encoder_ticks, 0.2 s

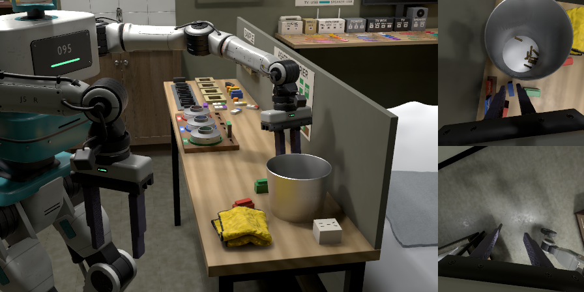R joints 104 47 -108 74 101 -85 -70, 549 -347 128, 0 0 -100, -100 -9 0, 70. L joints 92 22 -109 44 -72 69 -17, 663 231 56, 14 -11 -98, -60 -80 0, 30. Torso joints 315. Base. Camera 1042 -943 606, -42 83 -36, 90 45 0
3229,2586,822,2892,3197,1076,1253,70,3098,2303,806,2553,1228,2836,1850,30,315,0,0,2048

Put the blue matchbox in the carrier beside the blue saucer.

3229,2586,822,2893,3197,1076,1253,70,3085,2300,806,2545,1226,2825,1846,30,315,0,0,2048
